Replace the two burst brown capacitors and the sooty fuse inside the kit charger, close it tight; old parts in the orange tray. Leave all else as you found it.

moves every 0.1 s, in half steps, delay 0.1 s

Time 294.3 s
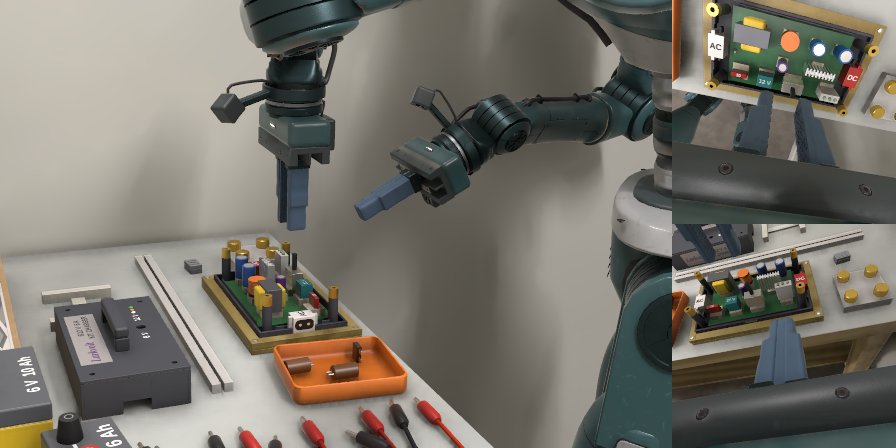C518 R510587543418547466461500592000e611563611 L489584519500600500463500593022e493513446

hold
hold
hold
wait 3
L489500488500500500540
L475502474500500500540
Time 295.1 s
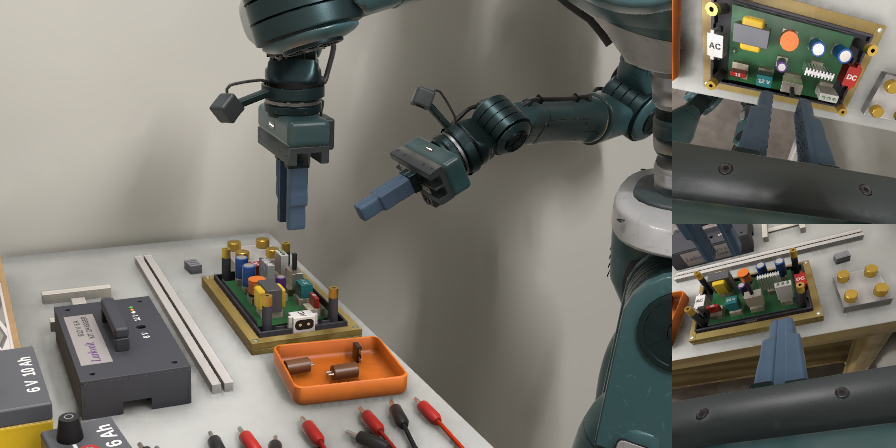C518 R510587543418547466461500592000e611563611 L489584519500600500463500593022e493513445

L455502454500500500540
L438504440500500500540
L427506428499500502540
L426506424499500502540
L425506421500500500536
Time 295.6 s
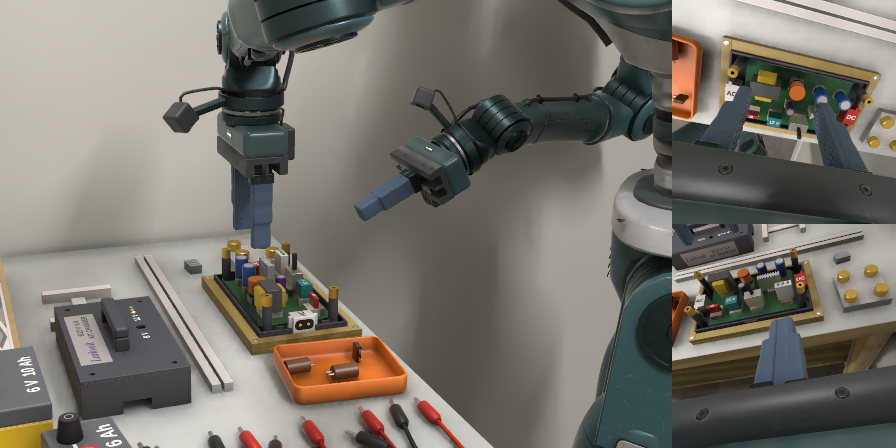C518 R510587543418547466461500592000e611563611 L475585504500600500463500593066e497510434

L425506421
L423506421
L426506424499498502500
L433508430
L446512443
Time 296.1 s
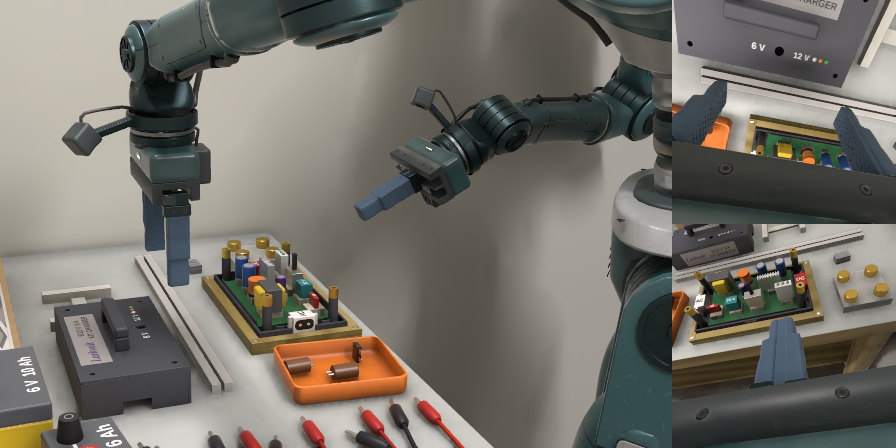C518 R510587543418547466461500592000e611563611 L455586483500600500462500592098e500509428

L464516465
L481520482
L492514494
hold
hold
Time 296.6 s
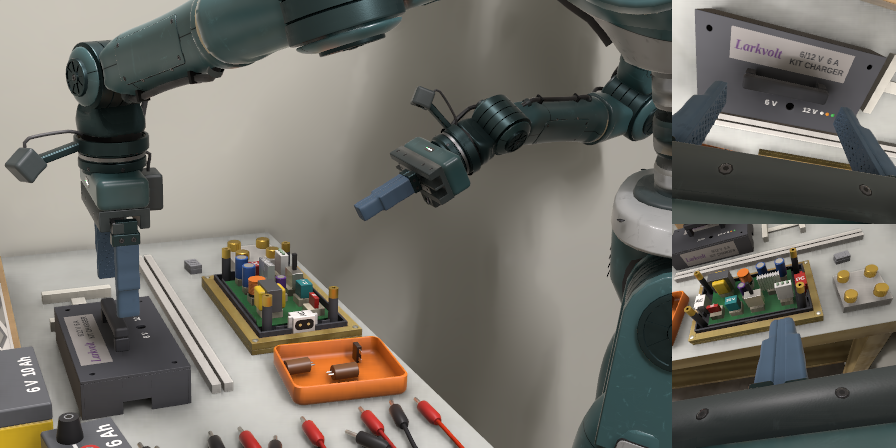C518 R510587543418547466461500592000e611563611 L448590476500600500462500592098e500510429

hold
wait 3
L500512500
L502524501
L502532501
L500532500
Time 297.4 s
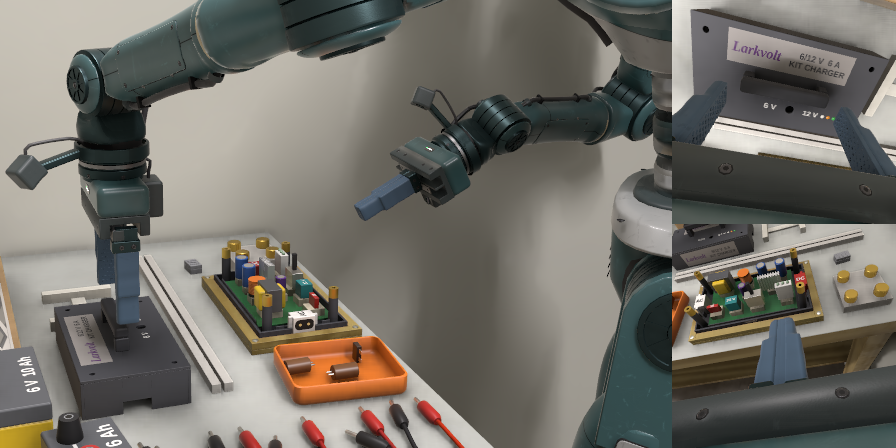C518 R510587543418547466461500592000e611563611 L448593476500600500462500592098e500512430

L499530502
L500528500
L500516500
hold
hold
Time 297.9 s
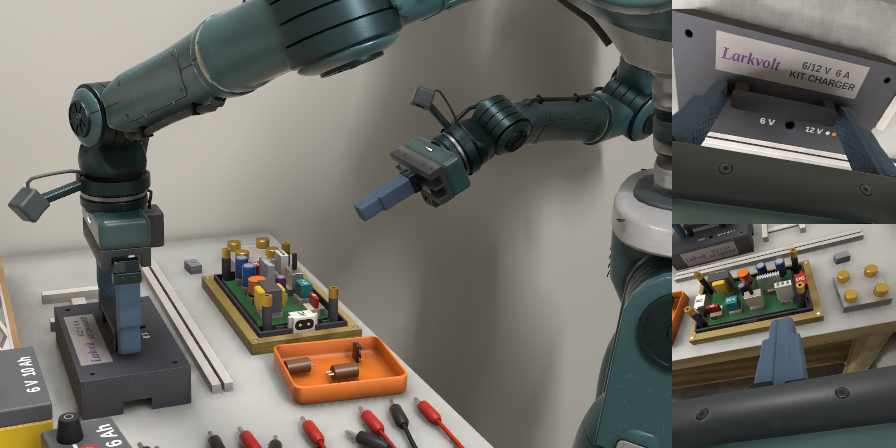C518 R510587543418547466461500592000e611563611 L448600476500600500462500592098e500515431

L500500500500500500476
hold
hold
hold
hold
hold
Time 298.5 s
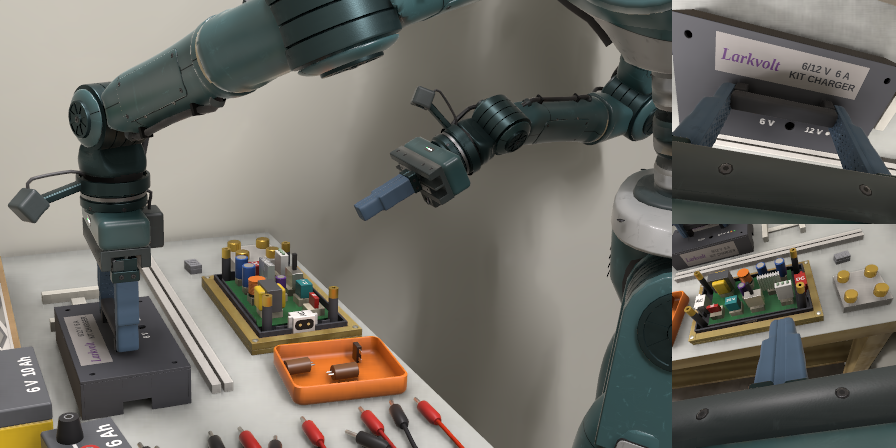C518 R510587543418547466461500592000e611563611 L448600476500600500462500592084e500515431

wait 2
L500484500e497484497
L500464500e499478492
L497436500
L500418500
L502418504
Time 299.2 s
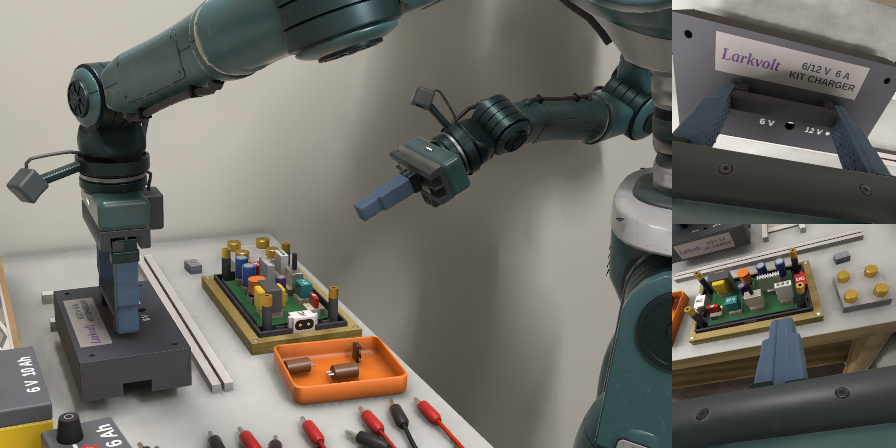C518 R510587543418547466461500592000e612563611 L448591476500600500462500592084e500509428

L506434508
L515458516
L528476529
L545488549
L558496565
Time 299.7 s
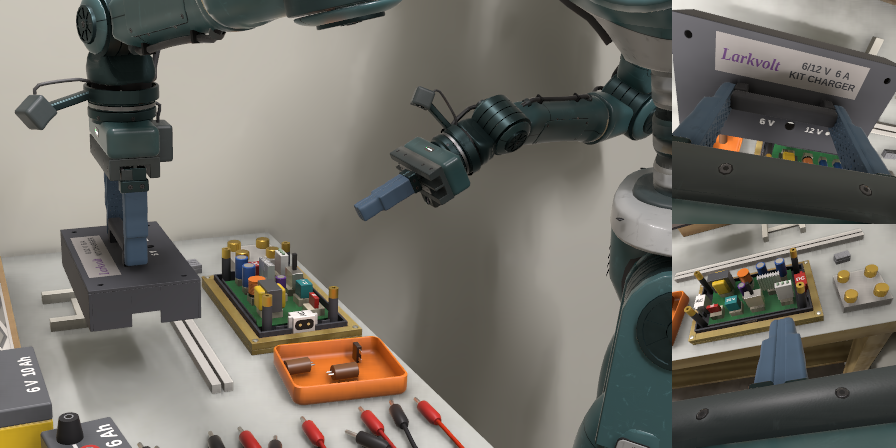C518 R510588543419547466461500592000e612563611 L453578481500600500462500592084e501505427

L567500575
L573500578
L575500579501502498500e482504534
L573500580
L570498578
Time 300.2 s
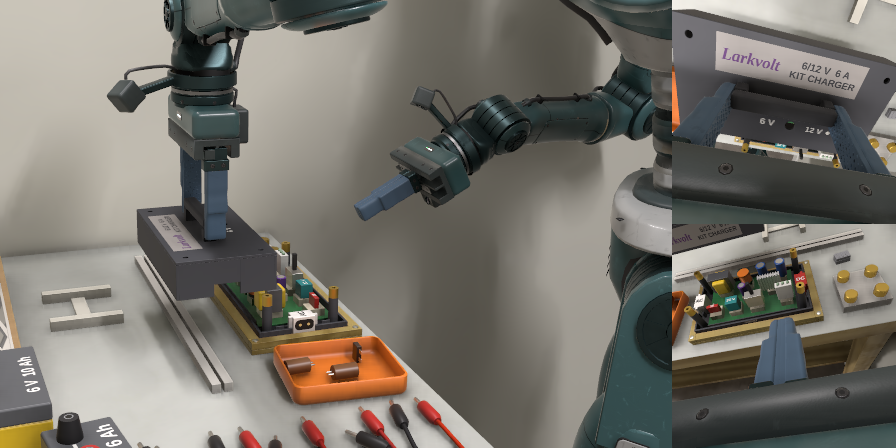C518 R510588543418547466461500592000e612563611 L471578501500600500462500593084e497507434

L567500572
L556502558
L539508541
L522516524
L510522513
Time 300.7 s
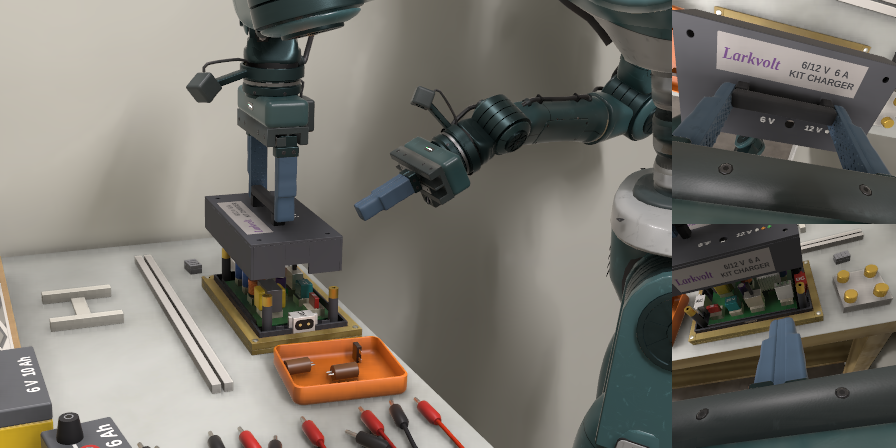C518 R510587543418547466461500592000e612563611 L485579517500600500463500593084e493511444

L502516504
hold
hold
hold
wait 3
L500508500
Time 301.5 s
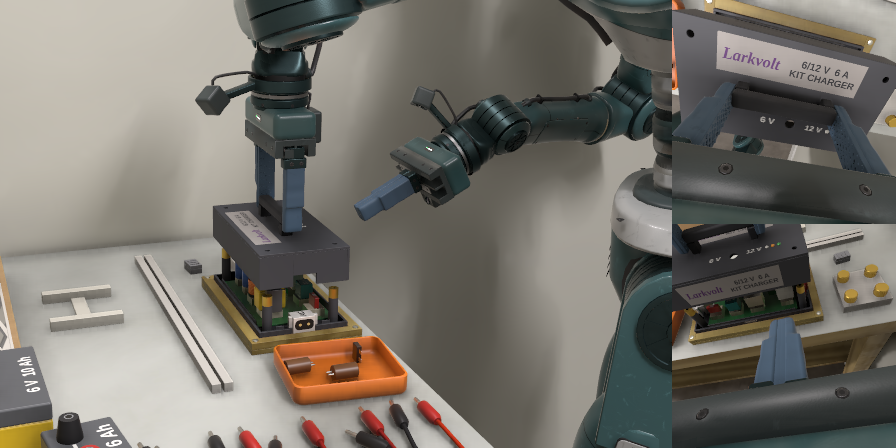C518 R510588543418547466461500592000e612563611 L485582517500600500463500593084e493512445

L500518500
L502526501
L500530500
L500530500
L500524500
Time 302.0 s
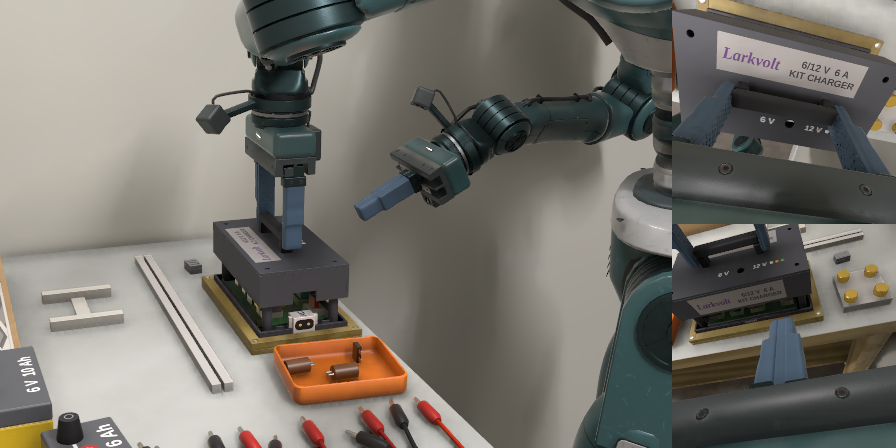C518 R510588543419547466461500592000e612563611 L485589517500600500463500593084e494515446

L500512500
hold
L500500500
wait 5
L503500497502500501500
L502500494504500501500
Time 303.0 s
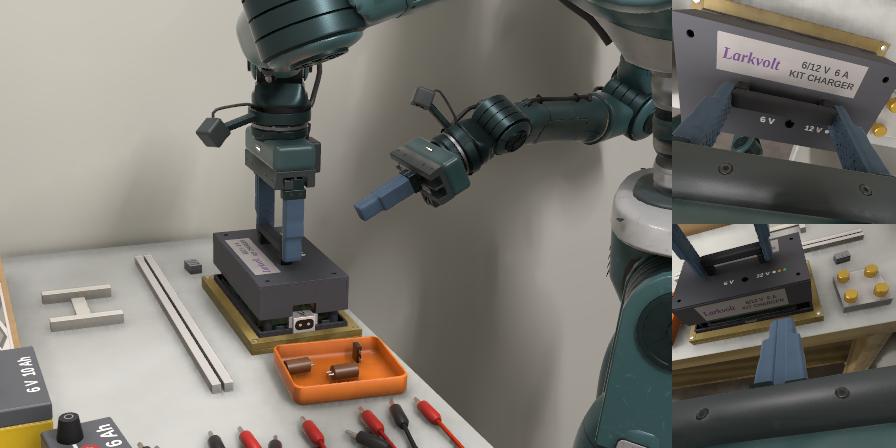C518 R510587543418547466461500592000e612563611 L485590517500600500463500593084e494516445

L502504494
L501506498
L498504506
L497500510
L495500509497500500500
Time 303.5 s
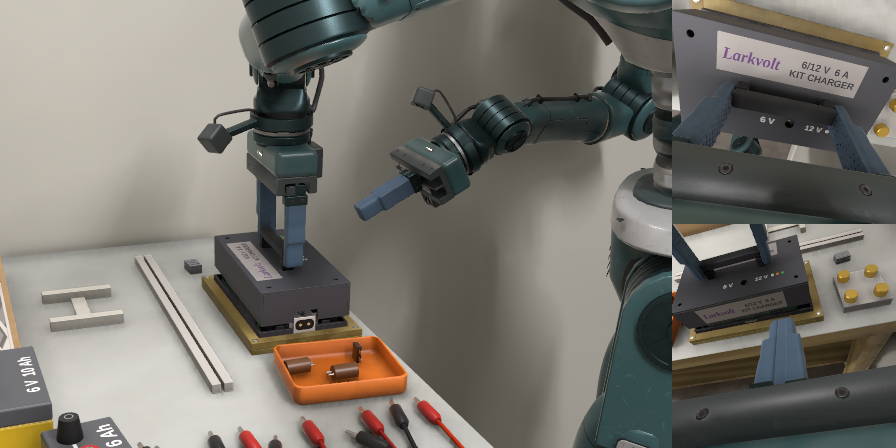C518 R510587543418547466461500592000e612563611 L486592517500600502463498593084e494516445

L496500505496500499500
L500502500
L502502494
hold
hold
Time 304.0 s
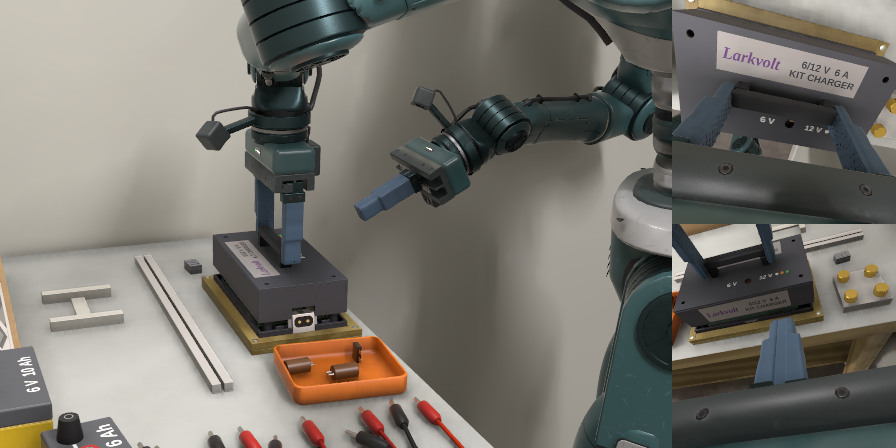C518 R510588543418547466461500592000e612563611 L485591518500600501463499593084e494516446

hold
hold
L502500504497500503500
L504502508494500508500
L505504507
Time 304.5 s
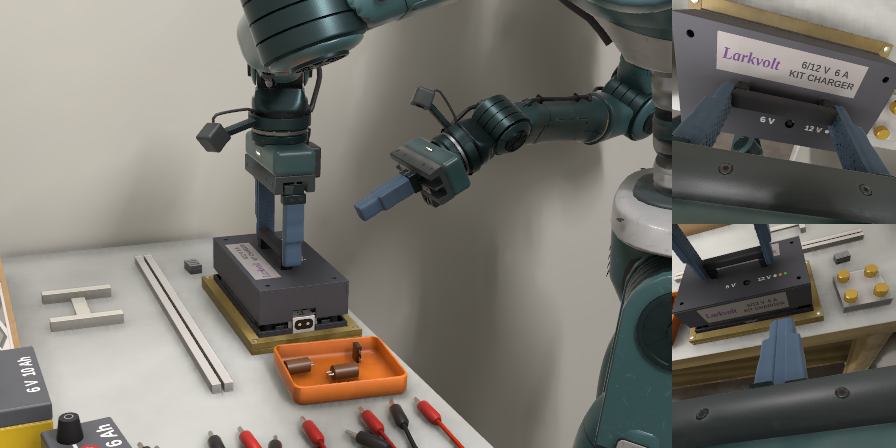C518 R510587543418547466461500592000e612563611 L486592518499600498462501593084e494516448

L503506503
L501506498
L498502496
L497500495
L497500495501500498500
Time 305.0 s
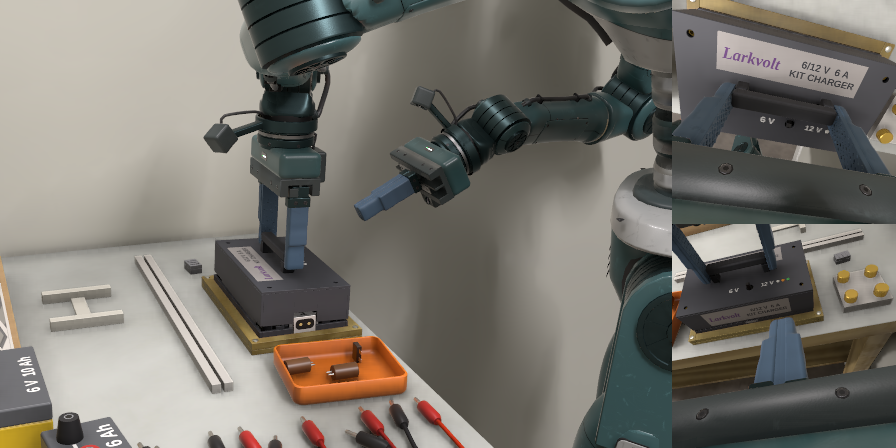C518 R510587543418547466461500592000e612563611 L486593518497600497463502593084e494517448

L497500495
L498502496503500497500
L498504496503500497500
L498504499503500497500
L500502500
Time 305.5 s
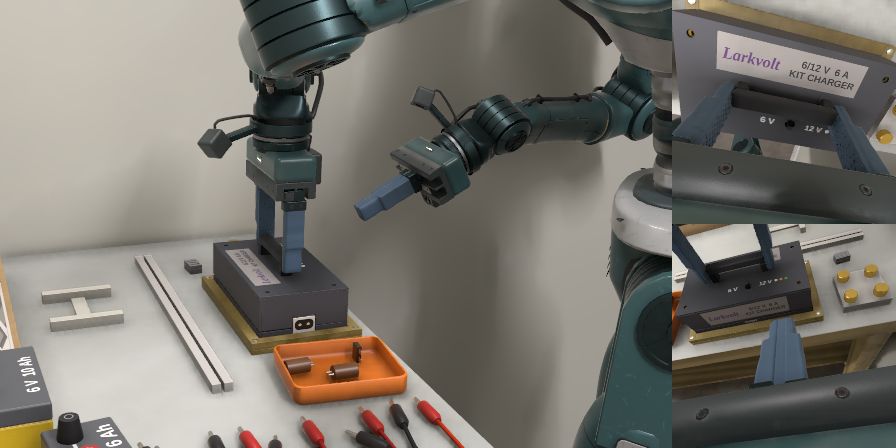C518 R510587543418547466461500592000e612563611 L485594517500600500463500593084e494517446

L502502501
hold
hold
L500502500502500501512
hold
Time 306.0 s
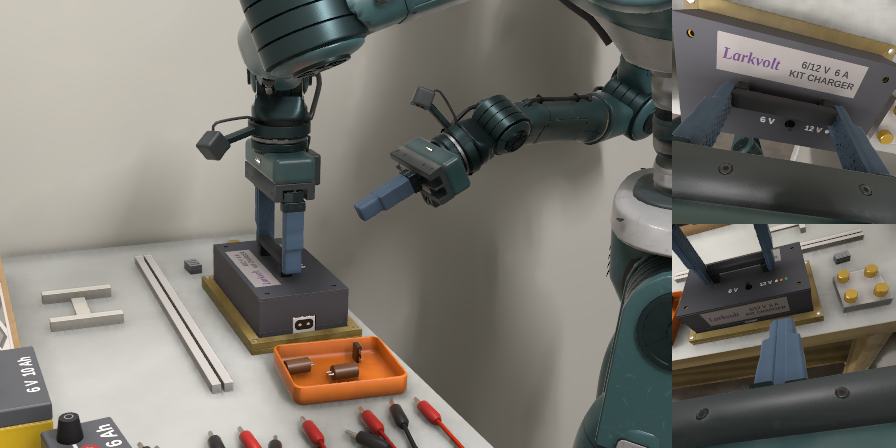C518 R510588543418547466461500592000e612563611 L485594517500600499463500593087e494517447

hold
hold
hold
hold
L500482500
L500466500
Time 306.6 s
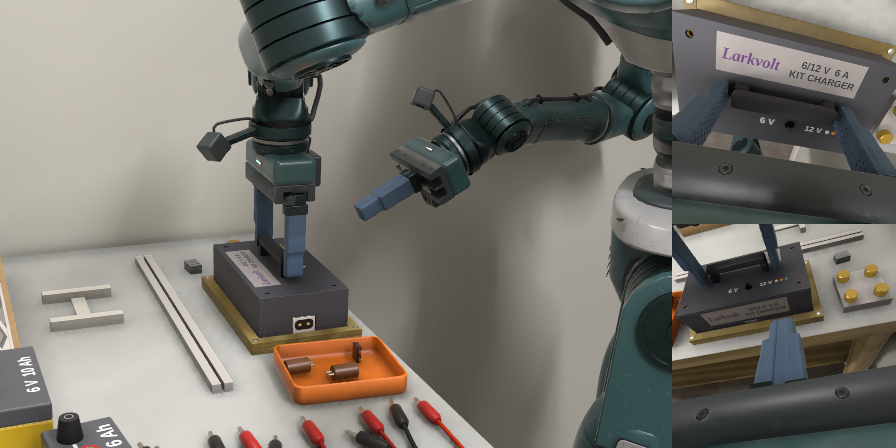C518 R510588543418547466461500592000e612563611 L485593517500600500463500593096e494517446

L496458505
L491464511498500499460
L478476526498500499460
L464490543500500500460e487494544
L448498558500500500460e484496565
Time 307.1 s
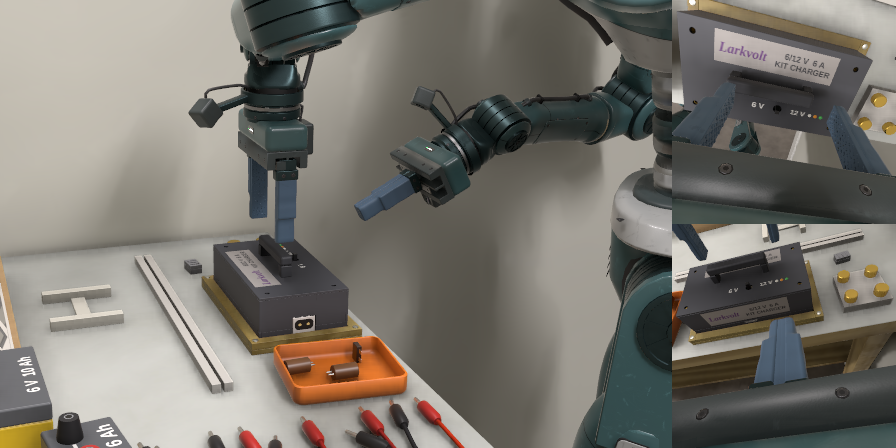C518 R510588543418547466461500592000e612563611 L481586522500600500463500593076e492514451

L434500572500500500460
L427500580500500500467
L429502581
L434508575
L441516563
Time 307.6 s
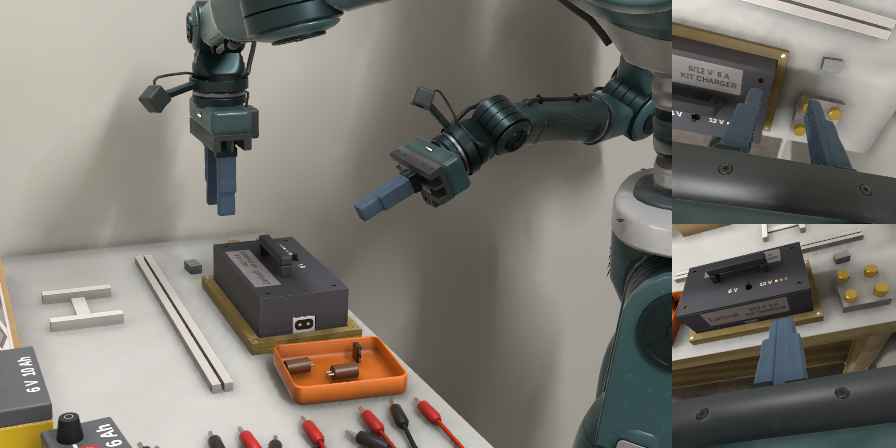C518 R510587543418547466461500592000e612563611 L463586542501600499462501593034e490514475

L458532546
L470548532
L483560517
L491562508
L497554503
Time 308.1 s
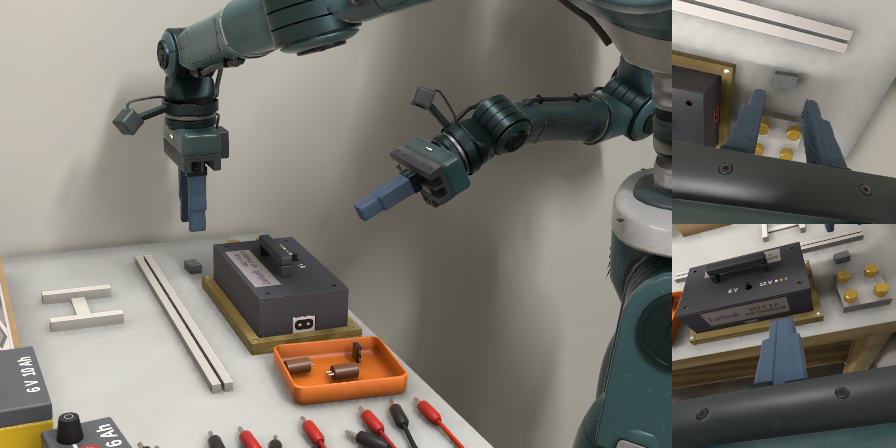C518 R510587543418547466461500592000e612563611 L456598550501600500462501593034e496521491

L500542500
L500524500
hold
hold
L500500500
hold
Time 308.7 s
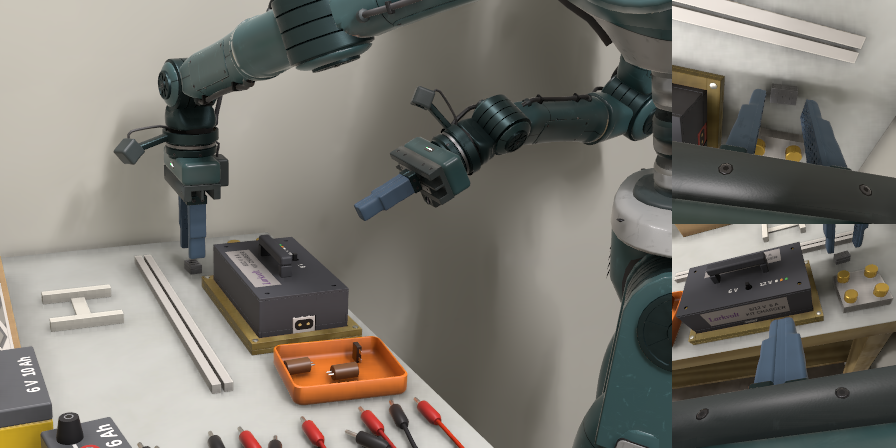C518 R510587543418547466461500592000e612563611 L456604550500600500462500593034e498523493

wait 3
L500512500
L500524500
L501528498
L500526500
L500518500
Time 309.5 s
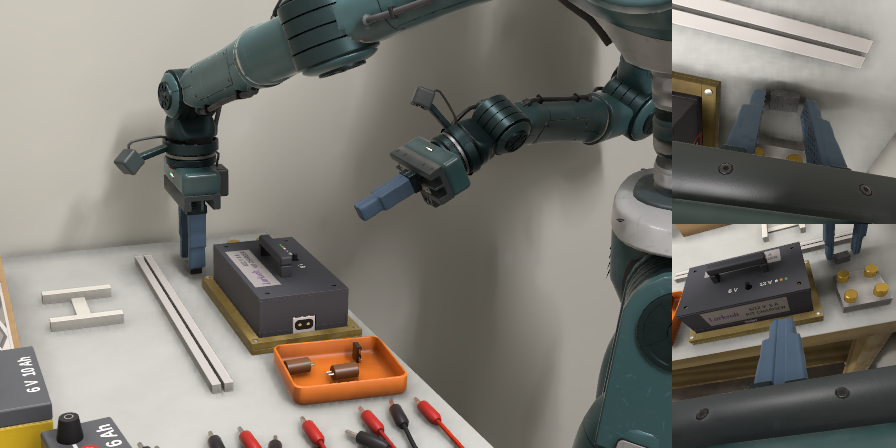C518 R510588543418547466461500592000e612563611 L456609550500600500462500593034e500526496

hold
hold
L500498500502500501482
hold
L500500500500500500500
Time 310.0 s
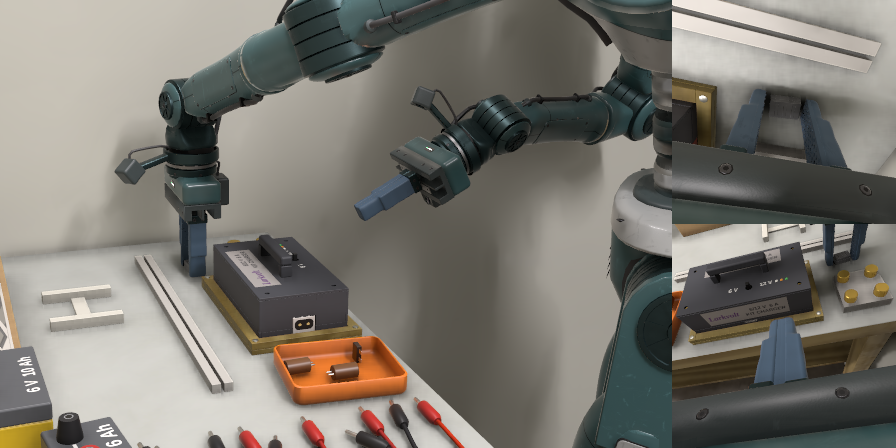C518 R510587543418547466461500592000e612563611 L456610550500600500463500593027e500526496

hold
L500500500
hold
hold
L500486500
L500468500
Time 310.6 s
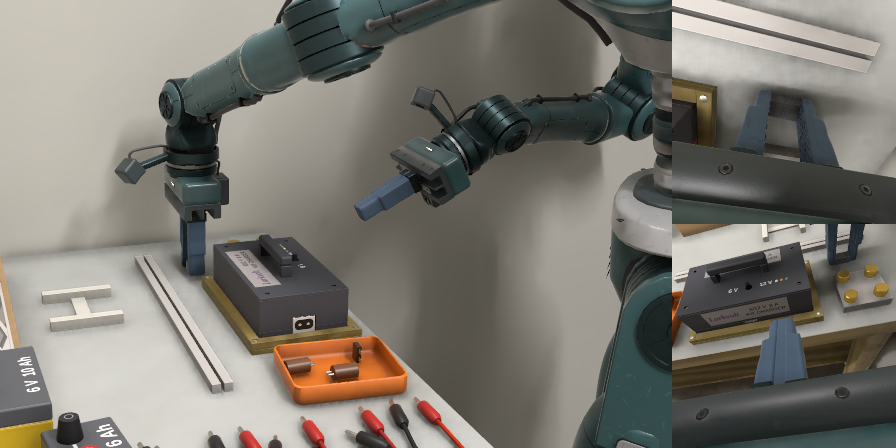C518 R510587543418547466461500592000e612563611 L456610550500600500463500593025e500526496

L498442499
L501428498
L503424500
L508436496
L521454491
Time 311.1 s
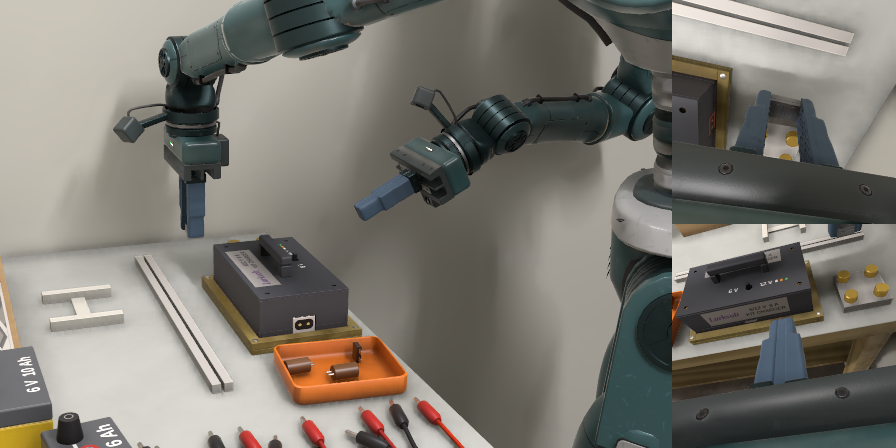C518 R510587543418547466461500592000e612563611 L456594550500600500462500593025e493517487

L534470484
L552484476
L571492469
L584498463
L587498459
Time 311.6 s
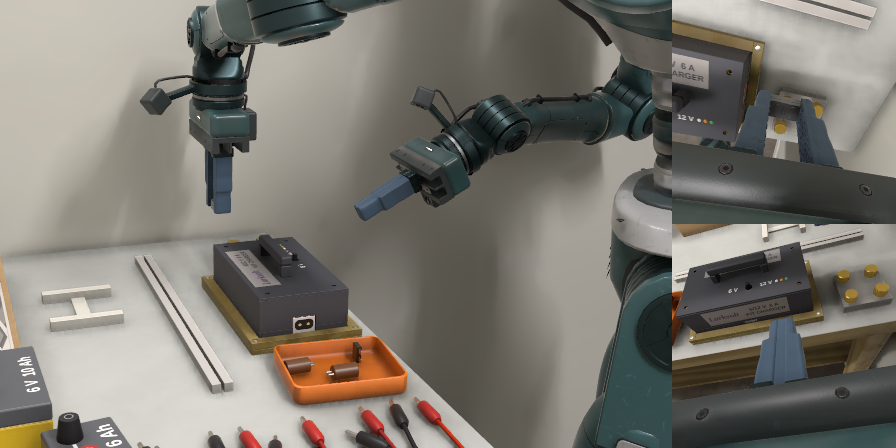C518 R510588543419547466461500592000e612563611 L469588544499600500462500593025e490515472

L578498451
L568500445
L553502435
L540504431
L527504444
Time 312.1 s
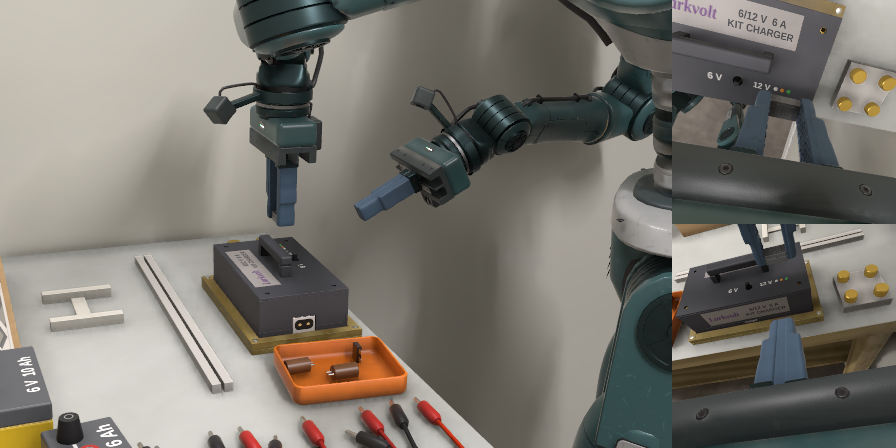C518 R510587543418547466461500592000e612563611 L487588529499600500462500593025e492515455

L518502460
L508500481
hold
hold
hold
L500500500
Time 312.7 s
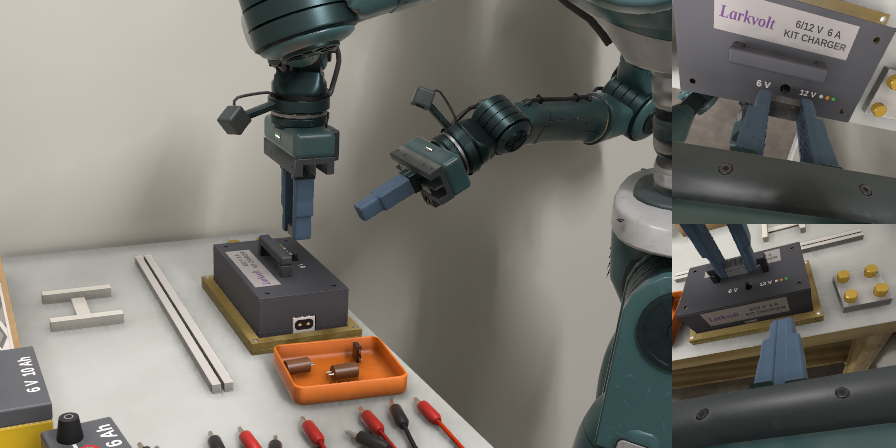C518 R510587543418547466461500592000e612563611 L490588522500600500463500593025e493515450

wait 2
L502510501
L500518503
L500520503
L500516503
L502514501
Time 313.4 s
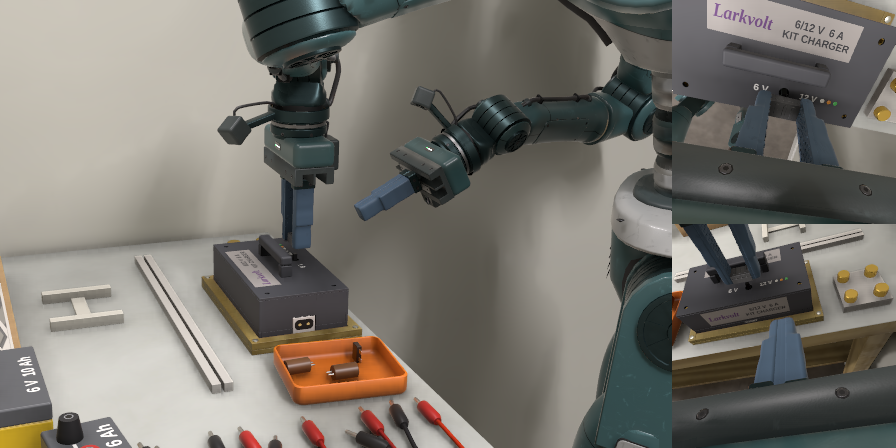C518 R510587543418547466461500592000e612563611 L490592523500600500462500593025e493516451

L500512500
L500512500
L500510500
L500506500
hold
hold
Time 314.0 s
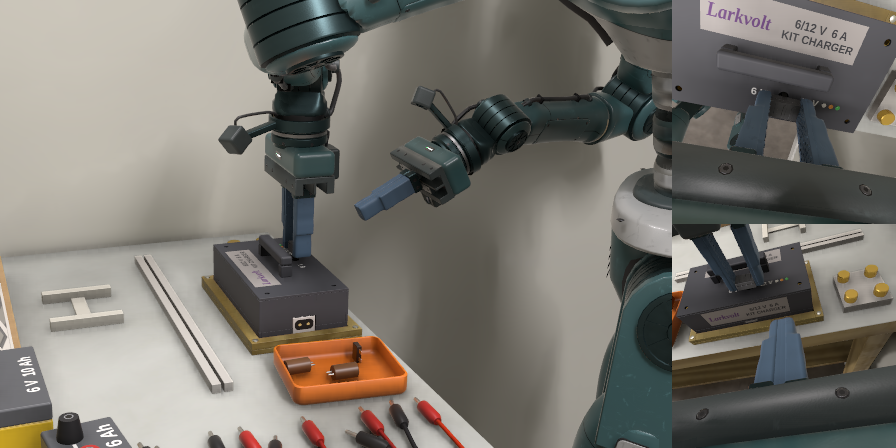C518 R510587543418547466461500592000e612563611 L490594523500600500463500593025e493517451

L501512498
L501516498
L501520498
L501524498
L503526497
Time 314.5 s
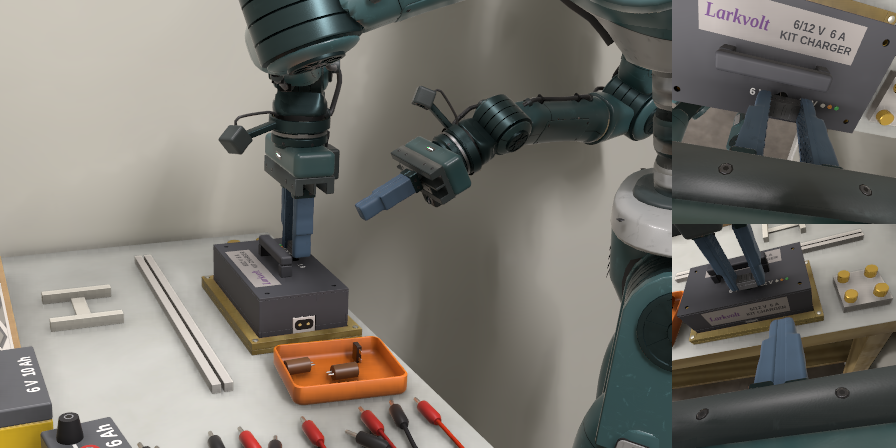C518 R510587543418546466461500592000e612563611 L490594523499600500463500593025e493517452

hold
hold
L503530497
L503534497
L503536497
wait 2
L503540497
L503544497
L503546497
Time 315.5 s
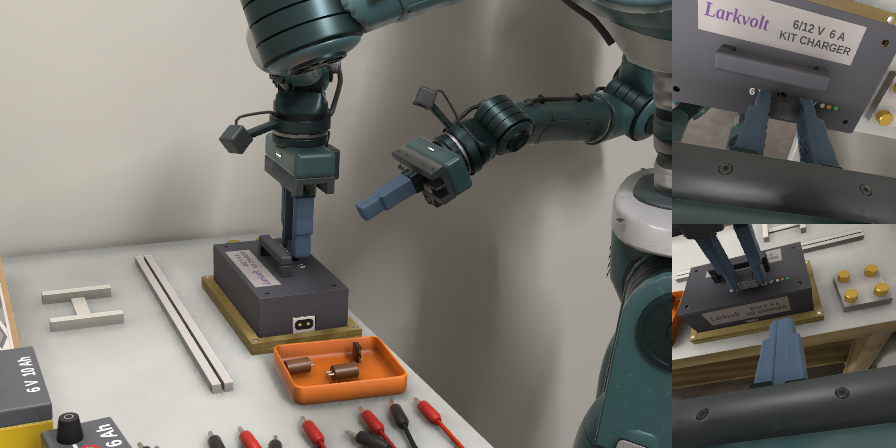C518 R511587543418546466461500592000e612563611 L490594523498600500462500593025e493518452

hold
hold
L501536496
L502528494
L501520496
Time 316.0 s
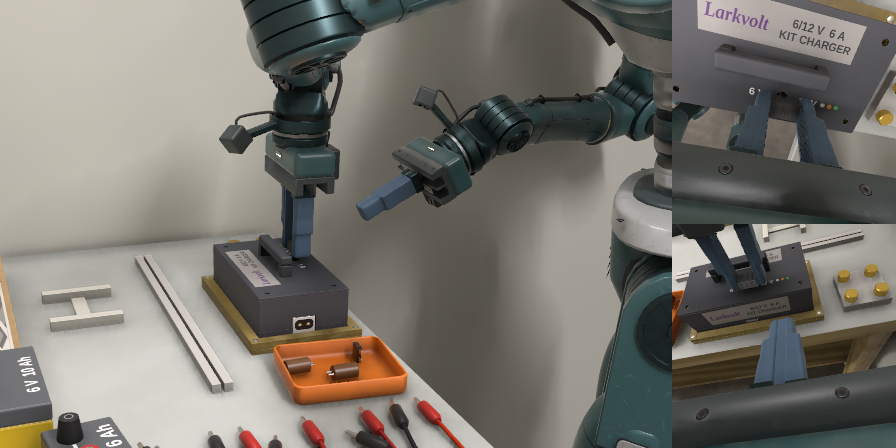C518 R510587543418546466461500592000e612563611 L490594523499600500463500593025e493518452

L501510496
L501502496
L503494497
L501492498
hold
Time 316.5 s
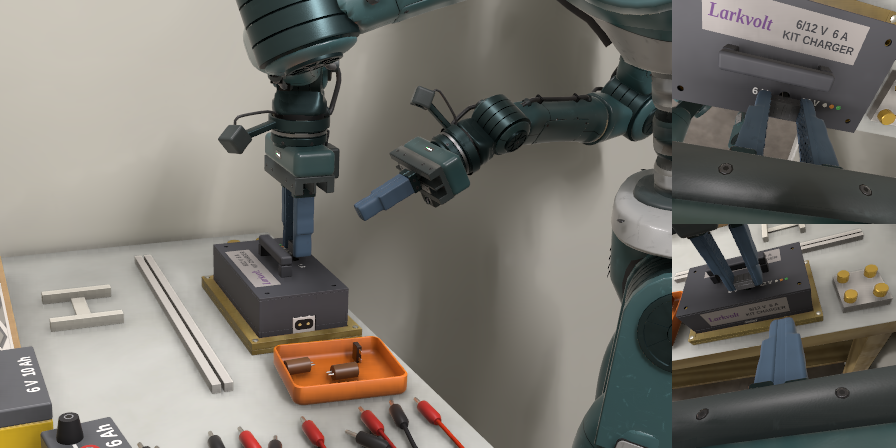C518 R510587543418547466461500592000e611563611 L491593523500600500463500593025e493517451

hold
hold
L500492500
L500482500
L500476500
L500478500
